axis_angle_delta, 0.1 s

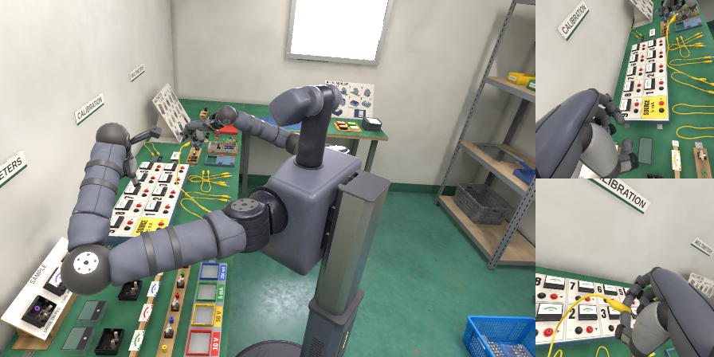R 667 -138 310, 26 17 -95, 95 16 28, 0, tips 17 37 105, 19 56 107, 6 45 63, -10 42 56, -22 42 51. L 474 243 372, -8 -19 -98, -93 38 0, 12, tips 17 -28 107, 18 -66 108, 6 -44 75, -10 -40 66, -22 -39 60. Base. Camera -320 741 902, 48 -73 -49, -80 -59 9

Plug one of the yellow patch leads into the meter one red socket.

right position: 0.3 -0.1 4.5; rotation: 0.45 -0.72 0.53 3.7; thumb: 0.4 1.7 -1.1; index: 0.4 -1.9 -1.3; middle: 0.0 -0.1 0.0; ring: 0.0 0.0 0.0; little: 0.1 0.0 0.0
left gripper: 1.2; thumb: 0.0 0.0 0.0; index: 0.0 0.0 0.0; middle: 0.0 0.0 0.0; ring: 0.0 0.0 0.0; little: 0.0 0.0 0.0
base: 0.0 0.0 0.0
